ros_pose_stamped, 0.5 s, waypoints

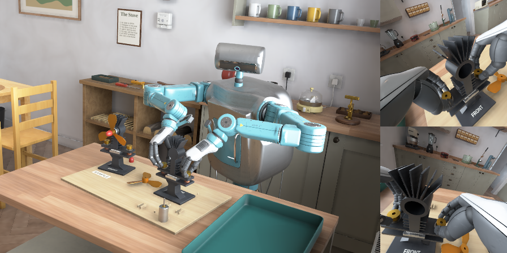R 559 129 127, -1 42 -91, 100 2 -1, 17, tips 15 31 124, 21 63 125, 4 64 125. L 523 237 128, 6 -33 -94, -98 -19 1, 16, tips 16 -31 124, 22 -63 125, 4 -61 125. Base. Camera 1312 1338 707, -55 -78 -29, -83 56 7
right_pose: {position: {x: 0.5590, y: 0.1292, z: 0.1271}, orientation: {x: -0.684, y: -0.697, z: -0.149, w: 0.155}}
right_gripper: {position: 0.0170}
right_thumb: {thumb_x: 0.0151, thumb_y: 0.0312, thumb_z: 0.1237}
right_index: {index_x: 0.0209, index_y: 0.0627, index_z: 0.1249}
right_middle: {middle_x: 0.0036, middle_y: 0.0637, middle_z: 0.1249}
left_pose: {position: {x: 0.5229, y: 0.2367, z: 0.1279}, orientation: {x: 0.761, y: -0.626, z: 0.128, w: 0.111}}
left_gripper: {position: 0.0159}
left_thumb: {thumb_x: 0.0162, thumb_y: -0.0311, thumb_z: 0.1237}
left_index: {index_x: 0.0216, index_y: -0.0627, index_z: 0.1252}
left_middle: {middle_x: 0.0037, middle_y: -0.0615, middle_z: 0.1246}
base: {forward: 0.0000, left: 0.0000, turn_left: 0.000}

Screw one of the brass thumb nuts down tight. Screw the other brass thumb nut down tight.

right_pose: {position: {x: 0.5599, y: 0.1291, z: 0.1275}, orientation: {x: -0.758, y: -0.615, z: -0.167, w: 0.137}}
right_gripper: {position: 0.0201}
right_thumb: {thumb_x: 0.0152, thumb_y: 0.0300, thumb_z: 0.1238}
right_index: {index_x: 0.0212, index_y: 0.0648, index_z: 0.1251}
right_middle: {middle_x: 0.0032, middle_y: 0.0658, middle_z: 0.1253}
left_pose: {position: {x: 0.5226, y: 0.2381, z: 0.1285}, orientation: {x: 0.698, y: -0.695, z: 0.121, w: 0.126}}
left_gripper: {position: 0.0186}
left_thumb: {thumb_x: 0.0162, thumb_y: -0.0301, thumb_z: 0.1238}
left_index: {index_x: 0.0216, index_y: -0.0640, index_z: 0.1254}
left_middle: {middle_x: 0.0038, middle_y: -0.0626, middle_z: 0.1248}
